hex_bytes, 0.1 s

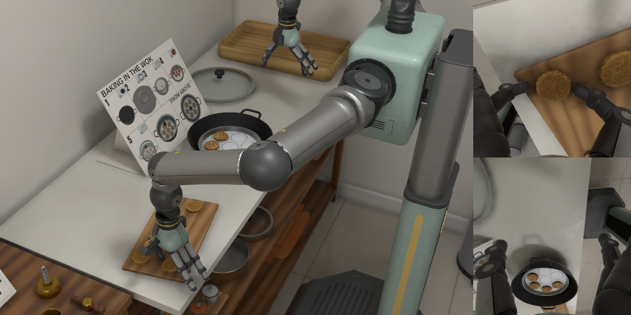R 174 946 1817, 0 100 0, 90 0 -44, 126, tips 0 -75 145, 23 102 129, 0 74 147, -23 103 129. L -153 1129 1072, 0 100 -1, -75 1 66, 57, tips 0 38 135, 23 -101 131, 0 -36 136, -23 -101 130. Base. Camera 1150, 1 59 81, 100 -1 0

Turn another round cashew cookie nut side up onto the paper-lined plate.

7BD7F78067D97B681C00F80082E7FC8008008008007D97FE80080080080080080080080080093D8007D17C680080C80C80082B7C4800800800800800800
